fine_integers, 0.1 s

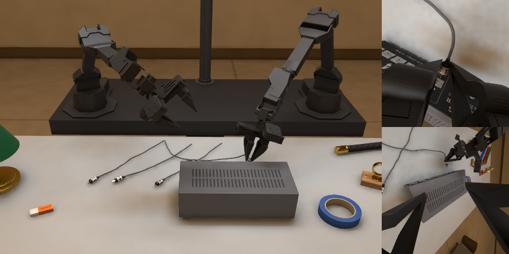R 504 -73 1026, -13 69 -72, -5 72 70, 66. L 432 128 840, 25 -31 -92, -3 95 -32, 13. Camera 1416 -50 1516, -87 -1 -50, -1 100 0
50395,-7345,102594,1481,-28160,-11357,6565,43234,12821,83976,-1044,28548,-4707,1258

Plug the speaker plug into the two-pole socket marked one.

50395,-7347,102603,1466,-28148,-11361,6564,43292,12863,83700,-1044,28548,-4707,808
